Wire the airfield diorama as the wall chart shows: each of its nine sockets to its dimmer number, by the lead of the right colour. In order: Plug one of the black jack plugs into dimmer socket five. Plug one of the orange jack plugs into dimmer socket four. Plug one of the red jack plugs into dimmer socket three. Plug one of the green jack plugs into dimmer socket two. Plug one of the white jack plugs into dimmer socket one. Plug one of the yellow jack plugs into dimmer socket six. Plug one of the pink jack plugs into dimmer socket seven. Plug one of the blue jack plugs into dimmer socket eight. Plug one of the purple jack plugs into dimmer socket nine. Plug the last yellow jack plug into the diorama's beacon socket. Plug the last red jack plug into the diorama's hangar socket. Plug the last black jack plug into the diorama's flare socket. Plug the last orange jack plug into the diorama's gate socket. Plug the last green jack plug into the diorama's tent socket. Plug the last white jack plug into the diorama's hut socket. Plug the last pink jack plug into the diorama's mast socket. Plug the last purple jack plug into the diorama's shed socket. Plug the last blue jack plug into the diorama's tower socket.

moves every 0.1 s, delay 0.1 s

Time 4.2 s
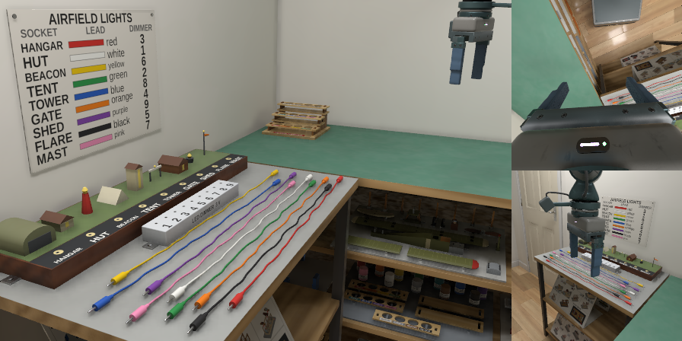C518 R615534516500600500432500427110e635436440

hold
B504500503
B513500512
B526501525
B539501538
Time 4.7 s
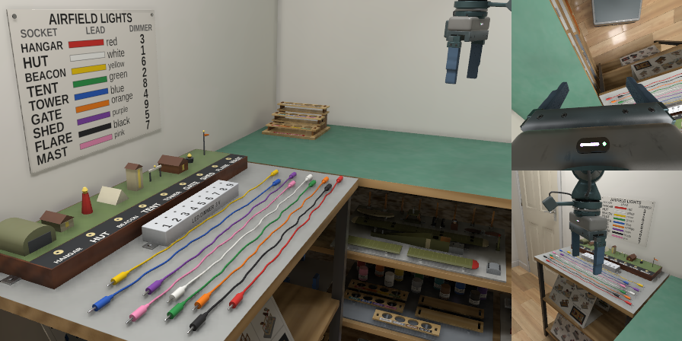C518 R611534517500600500433500426110e633436441

B550502547
R498500500 B558503553
B563504560
B565504560
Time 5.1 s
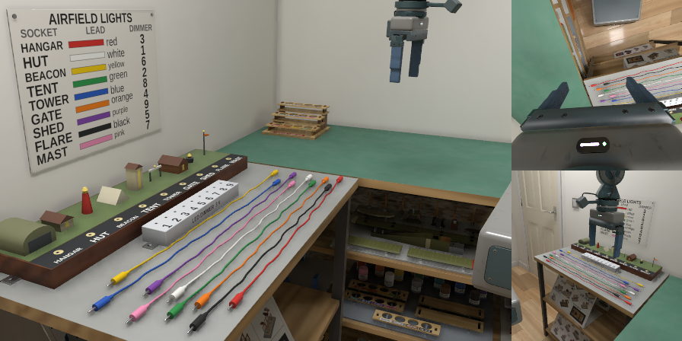C518 R578534523500600500444500417110e614436450

B565504559
R500500500 B561503555
B555503550
B546502542
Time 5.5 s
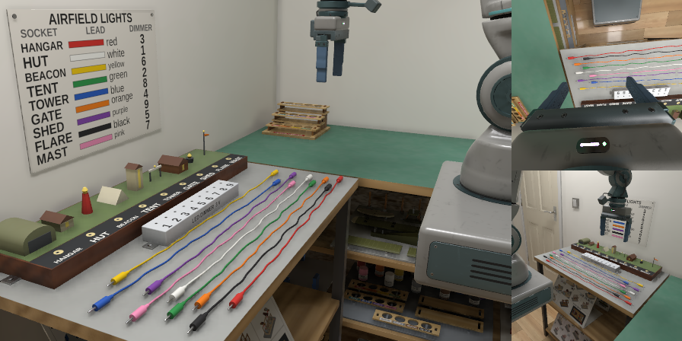C518 R538534524500600500459500409110e585436458

B536501532
B523501519
B510500508
R503499500
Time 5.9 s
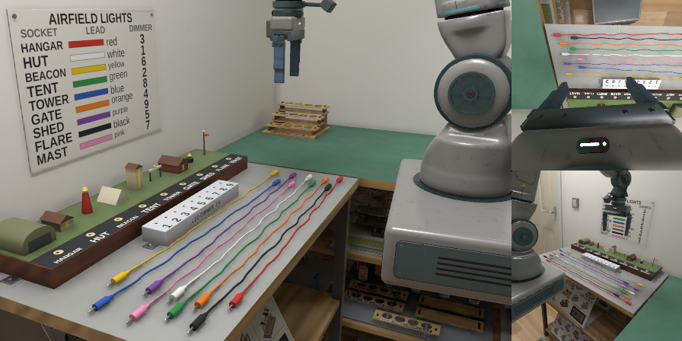C518 R518534522500600500467500405110e568436460

hold
hold
hold
hold
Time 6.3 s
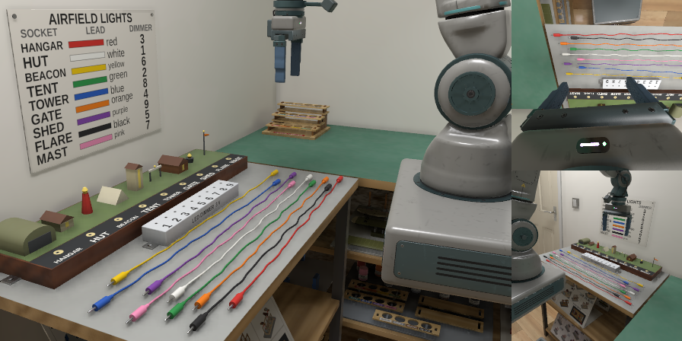C518 R519534522500600500467500406110e568436460

hold
R500501500 B500500500
R500506500e500506500
R500512500e500513500
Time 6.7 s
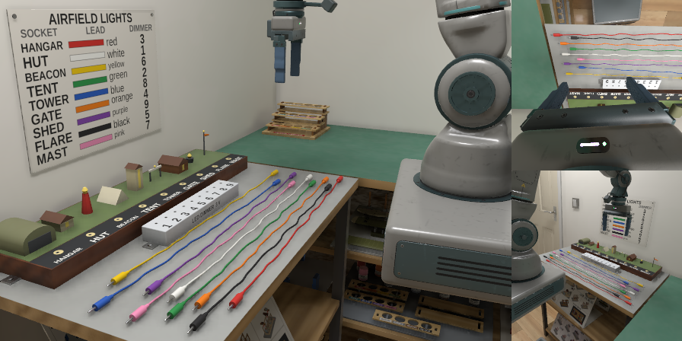C518 R519534522500600500467500406110e568436460

R500518500e500519500
R500522500e499521500
R500528500e498522502
R500526500e498522502
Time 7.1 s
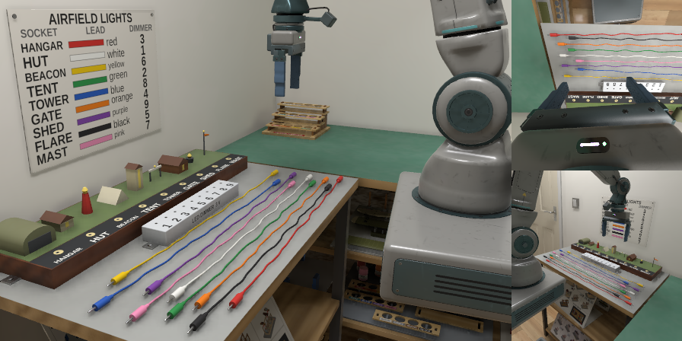C518 R519542522500600500467500406110e568442460

R500522500e500521500
R500520500e500521500
R500520500e500521500
R500521500e500521500
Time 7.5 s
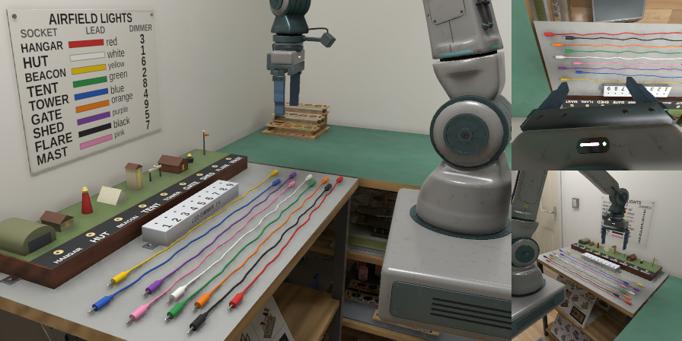C518 R519552522500600500467500406110e567451461

R500521500e500521500
R500520500e501521500
R500521500e500521500
R500521500e500521500
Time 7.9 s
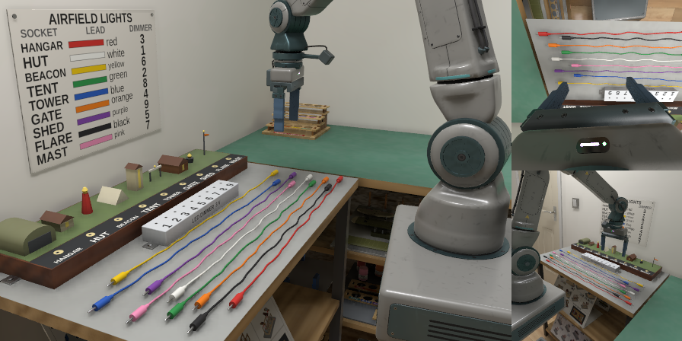C518 R519561522500600500467500406110e567460461

R500521500e500521500
R500520500e500521499
R500520500e500521499
R500520500e501521500
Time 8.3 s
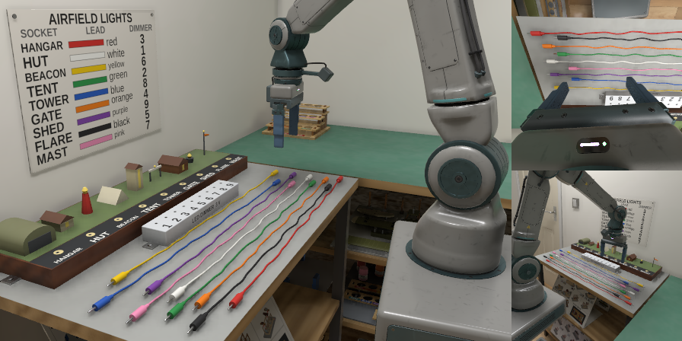C518 R519570522500600500467500406110e567469461

R500517500e502521499
R500510500e503516498
hold
hold
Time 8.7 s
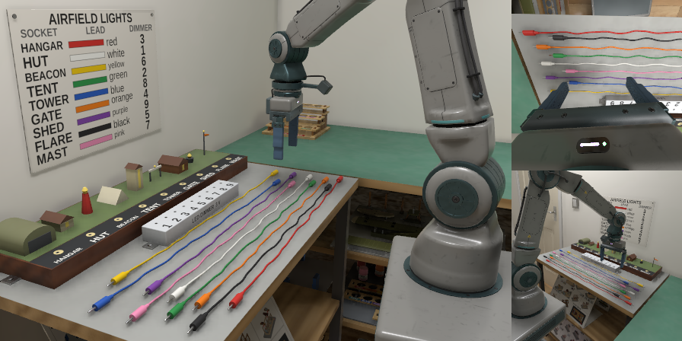C518 R519576522500600500467500406110e568477460

hold
hold
hold
R496499485499506497460
R492498468497512494460
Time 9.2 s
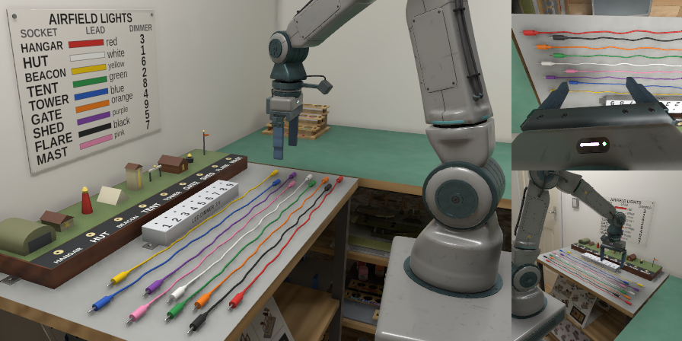C518 R519576522500600500467500406110e568478460

R488496454496517492460
R487495450495519491460
R486495447494520490465
R485495446493521490500
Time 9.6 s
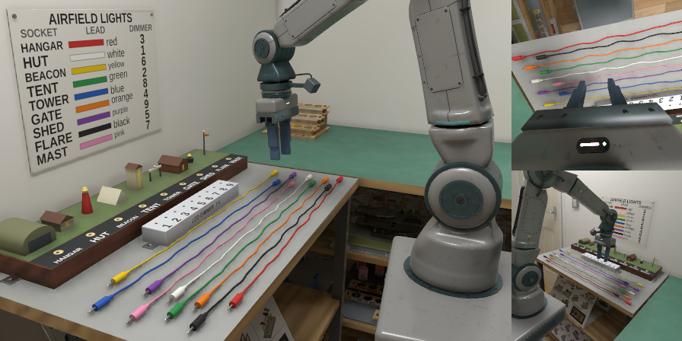C518 R514574505510599494447500415030e568477456

R484495445492521491500
R484495445491521492500
R485495445490521493500
R485495445490521494500
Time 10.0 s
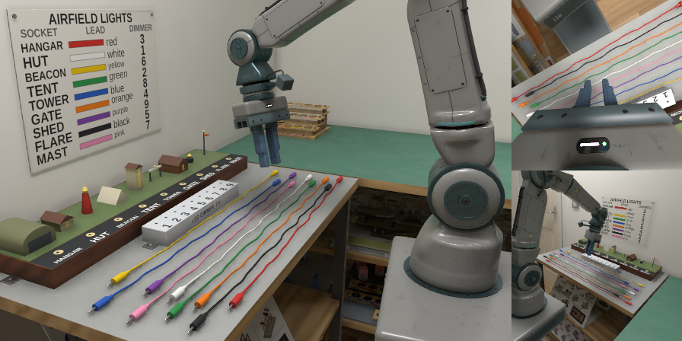C518 R508572482519596480424501435020e565477453

R484494445489522494500
R484494444489522495500
R483495444488522496500
R484495444488522497500
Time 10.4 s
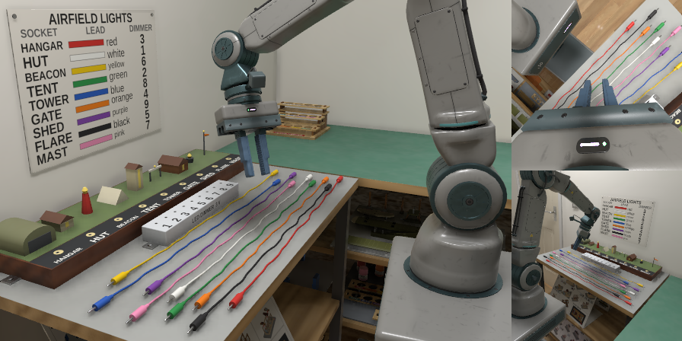C518 R501570459517590460408501461020e563478451

R483497445488522498500
R483502445488522499500
R484511448488522500500
R485520452488522501500
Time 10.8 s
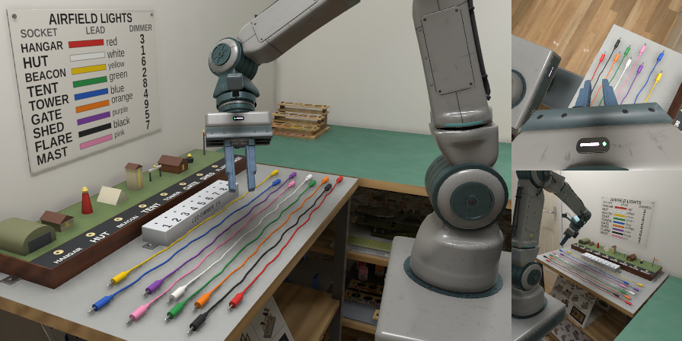C518 R495569435506582442400501491020e565477448

R486530457488521502500
R487536462488521503500
R489538468489520503500
R491536473491519503500
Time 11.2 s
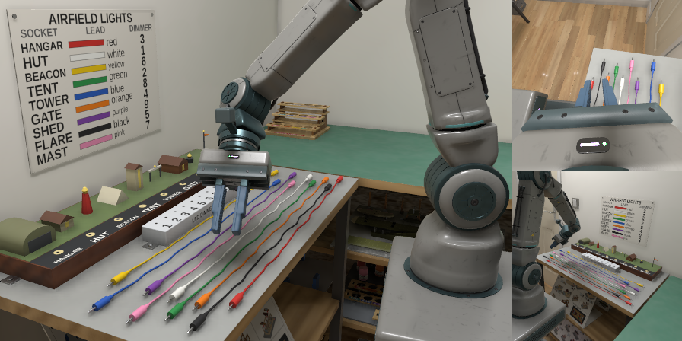C518 R489580416485570430402500521020e560478447

R492532478494515503500
R494525483497510503500
R497515491499505502500
hold
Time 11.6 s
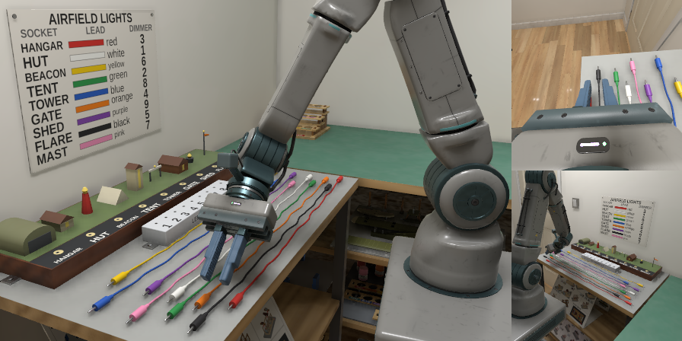C518 R486593406468562428409500541020e551482447

hold
hold
hold
R495503492
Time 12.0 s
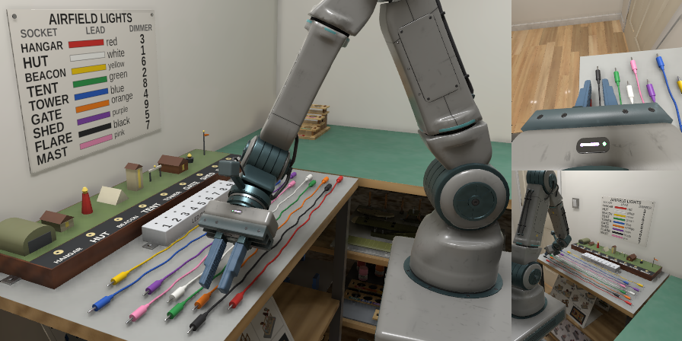C518 R485594405467562429409500542020e550482447

R490507484499500500500
R489511482499499500500
R491512485
R495511490
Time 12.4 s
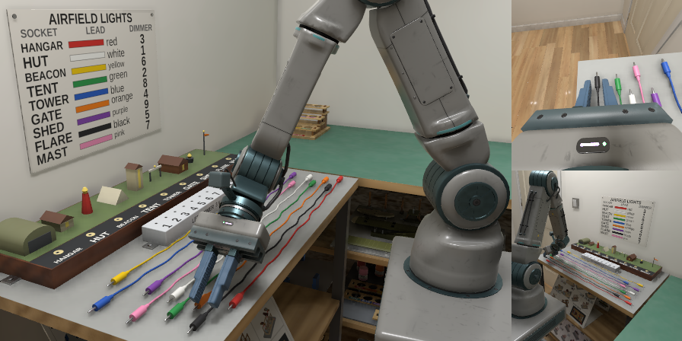C518 R482597400467561428409500541020e545484446

R497510493
R498508497
R499506499
R500504500
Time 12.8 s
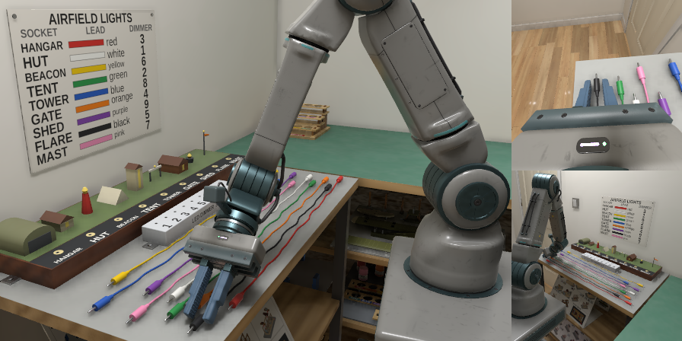C518 R480602397467561428409500541020e540487445

R501503500
hold
R500503500500500500500
hold
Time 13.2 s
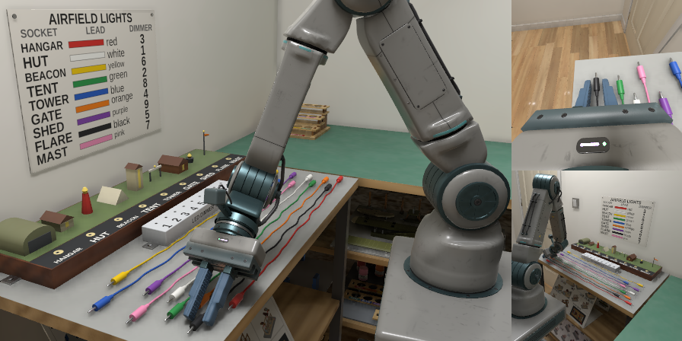C518 R480602397467561428409500542020e539488445

hold
R500503500501500500479
hold
hold
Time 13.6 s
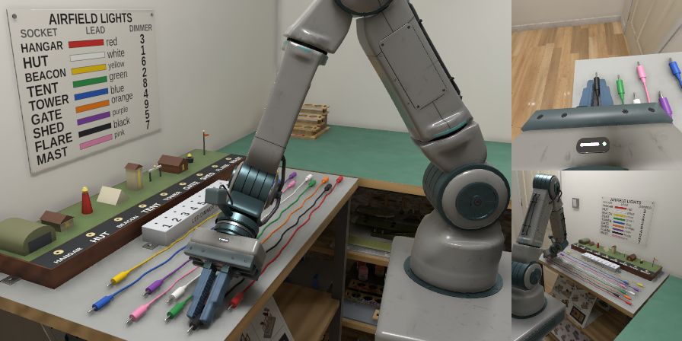C518 R481602397466560428409499542011e539488445

hold
R500500501
R501488506502501498500
R501473514505502497500
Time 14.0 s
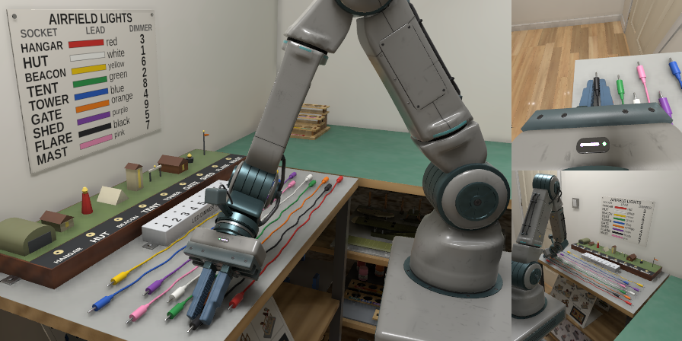C518 R481602398467561428409500542011e539488445

R499465525510503495500
R495467535515504493500
R489474543518505491500
R485480548519506489500
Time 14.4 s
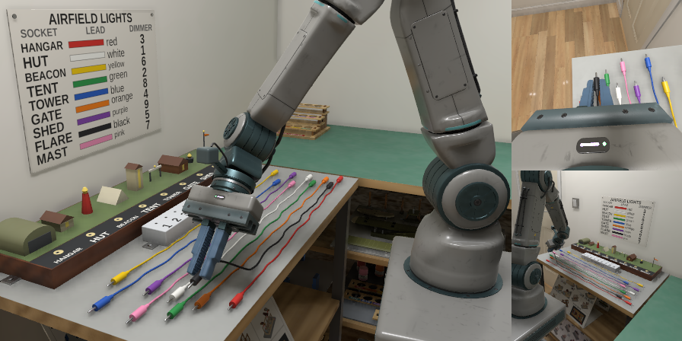C518 R479588409469574441411500546011e555480445

R482484551520507488500
R482485552520507488500
R482485552520506488500
R481486552520506487500
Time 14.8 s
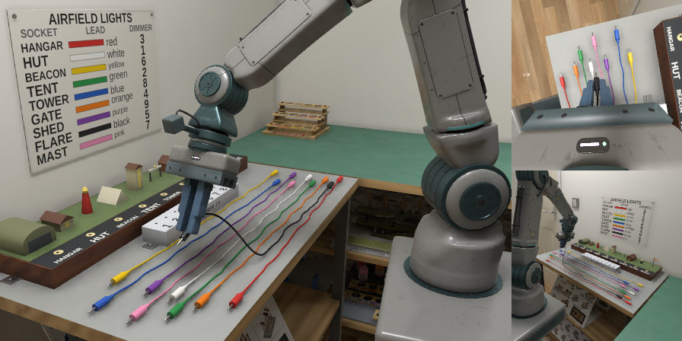C518 R473581430478592466416500554011e559479443

R481487552520507486500
R481487551519507486500e469514490
R481487551518506486500
R480487550518506485500
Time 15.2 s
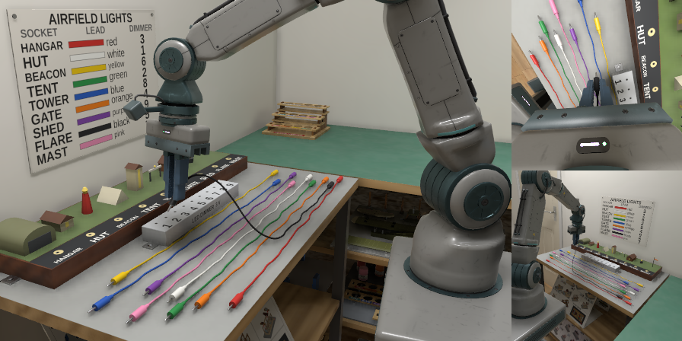C518 R465575451495600494422500562011e549482441

R480487551518506485500
R481488551518506484500
R485491552517506484500
R491495553517507483500
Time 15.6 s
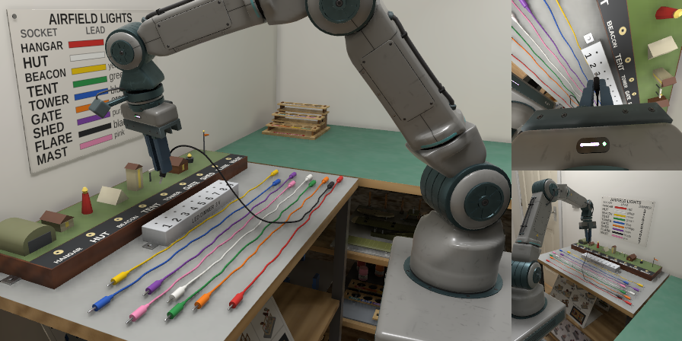C518 R457569473517597518428500569011e532493439

R502501554517507483500
R511509551516506483500
R513524538512505486500
R511536524508503490500
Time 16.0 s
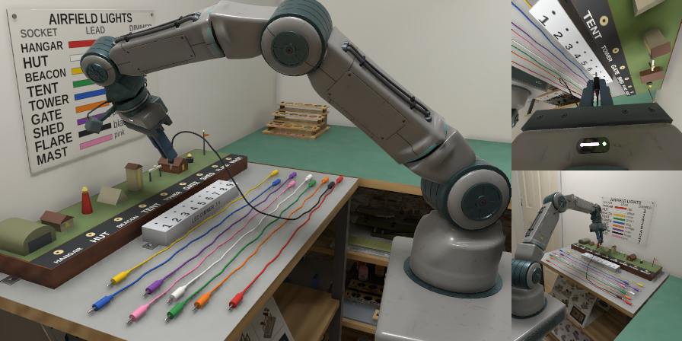C518 R458571494541583536435500576011e516507442

R511538509504501495500
R513532498
R515520493
R515510492500500500500
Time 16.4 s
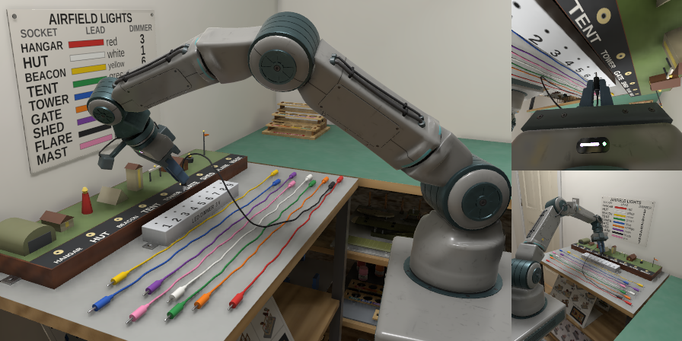C518 R463585497547579540436500577010e512513441

R510503495
hold
hold
hold
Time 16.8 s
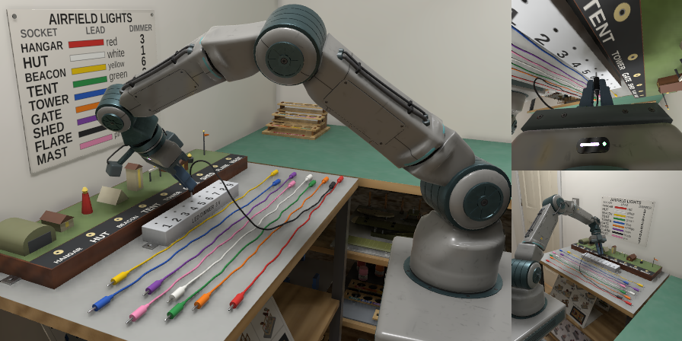C518 R466587495548578540436500577011e514510439

hold
hold
hold
hold
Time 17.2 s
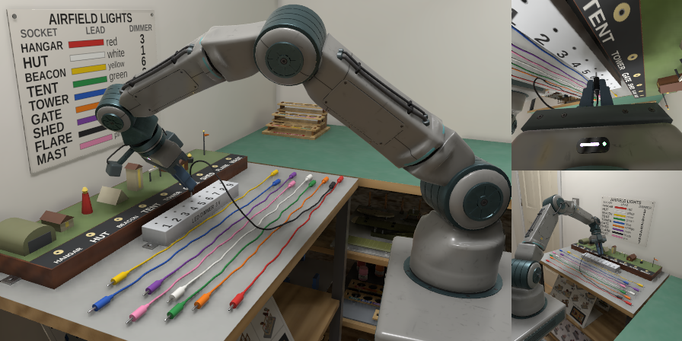C518 R466587495548578540436500577011e514510439

hold
hold
hold
R500502500
R500505499
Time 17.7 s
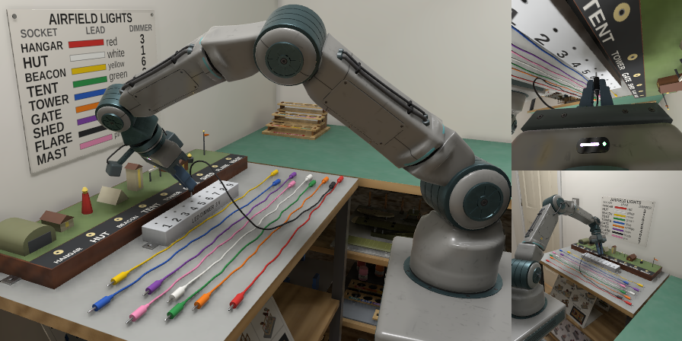C518 R466587495548578540436500577011e514510439

R500506499500500501500
R501506500
R501506500
R500506500
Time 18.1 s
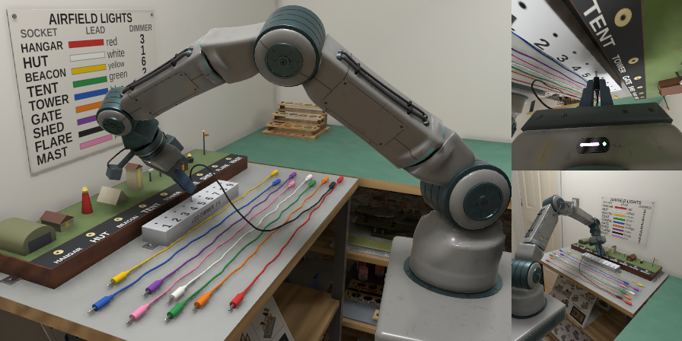C518 R466589495547579540436499577011e514511439

R499506500
R499507500499500500500
R500508500
R500508499
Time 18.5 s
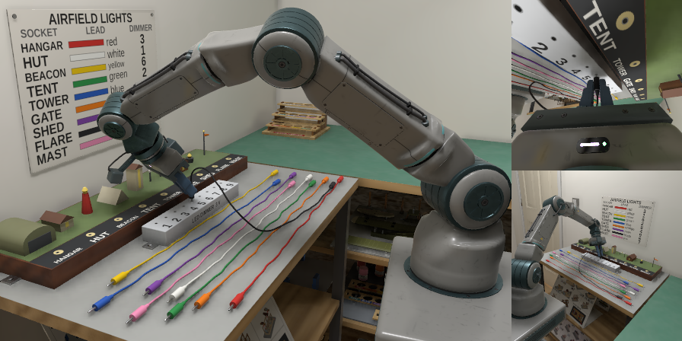C518 R466591495547579540436499577011e513512439

R500509499
R500511500
R500511500
R500500500500500500500
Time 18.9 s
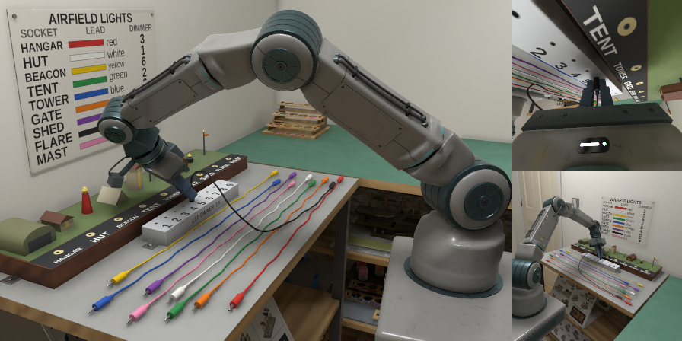C518 R466593495547578540436499577011e512513439

hold
R500500500499500501500
hold
hold
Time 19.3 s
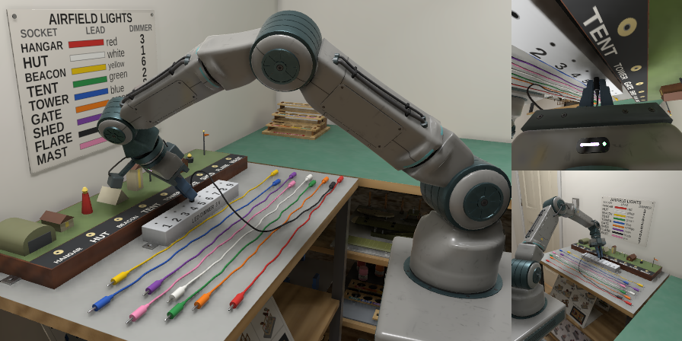C518 R466593495547579540436499577011e513512439

hold
R499500499500500500510
hold
hold
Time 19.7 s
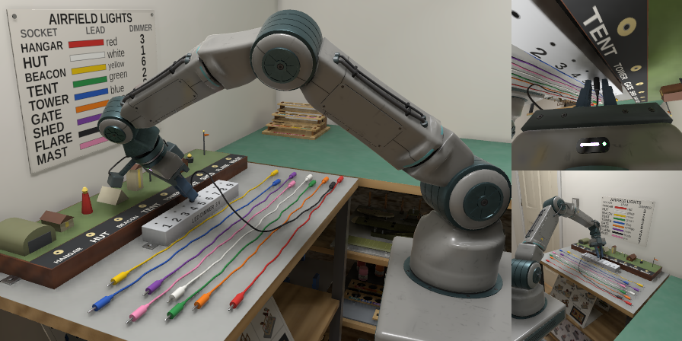C518 R466593495547579540436500577021e513512439

hold
R500499500
R496486496
R492471491499499501500
R491462483494497507500
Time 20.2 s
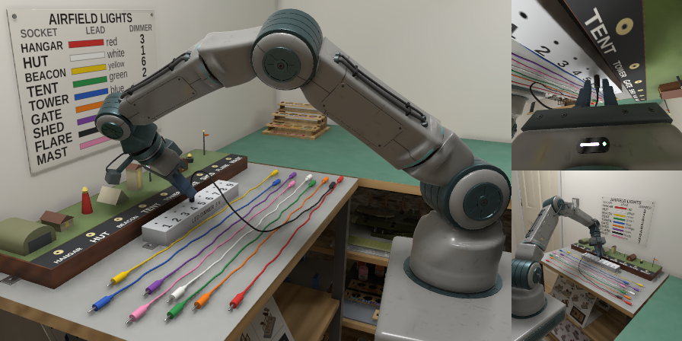C518 R465589494547579540436499577021e513512438

R493462476489495513500
R501469467485494517500
R507481459482493518500
R512492454481493518500
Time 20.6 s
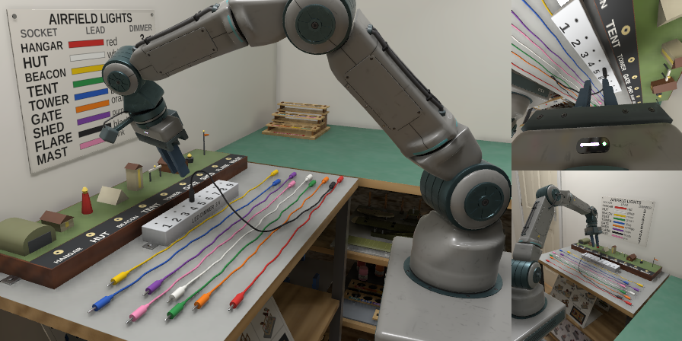C518 R464575482528592528430499572021e524499438

R514498453481493518500
R515501453480494518500
R516503454480494517500
R516504454479493516500
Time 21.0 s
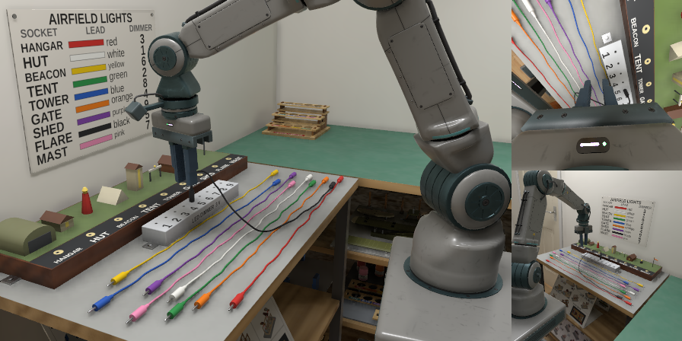C518 R470574463501600502424499565021e545484440

R515505454479493516500
R515507455478493516500
R516510456478493515500
R515515457478493514500
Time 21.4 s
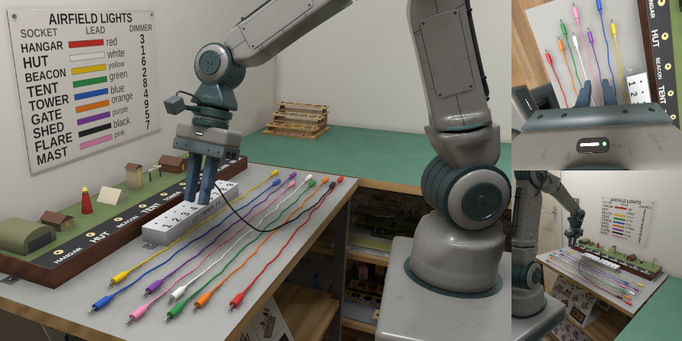C518 R476577443480594471417499556021e561478444

R514519459477493513500
R513525463477492513500
R512528468478493512500
R509527474482495510500
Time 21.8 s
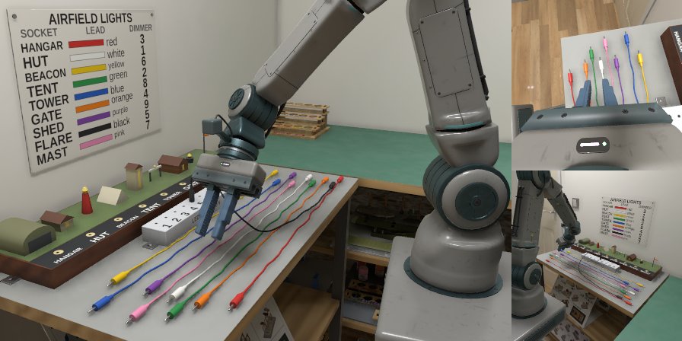C518 R482586427468575442412499547021e561478446

R506523479487496507500
R504515487492498504500
hold
hold
